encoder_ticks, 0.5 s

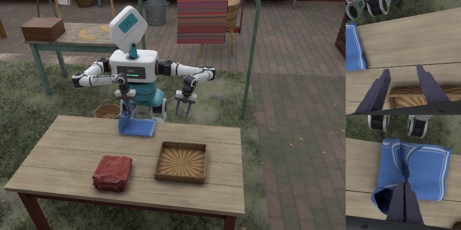R joints 97 13 -83 104 98 -92 92, 365 28 923, 0 8 -100, -1 100 8, 2. L joints 95 80 -76 104 105 -100 28, 401 389 952, 5 -20 -98, -1 98 -20, 56. Torso joints 277. Base. Camera 1912 596 2106, -79 -14 -60, -15 99 -3
3152,2193,1108,3226,3169,996,3089,2,3123,2959,1185,3234,3241,908,2366,56,277,0,0,2048

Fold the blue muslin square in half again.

3142,2073,1064,3124,3142,1024,3100,0,3124,2959,1185,3234,3242,907,2366,56,276,0,0,2048
